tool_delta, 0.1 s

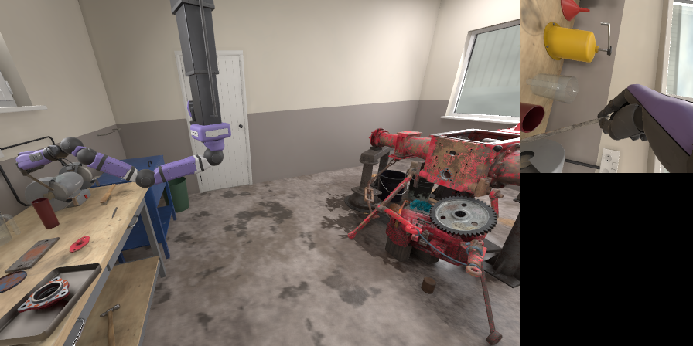R -1058 268 846, -80 51 33, -47 -17 -87, 0, tips 17 50 121, 25 58 122, 6 41 119, -8 28 64, -17 31 57. Base. Camera 1474, -2 36 93, 100 5 0

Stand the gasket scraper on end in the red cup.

R495503512500500516500t500509496i496487496m500500500r500500499l501500501 B500500500
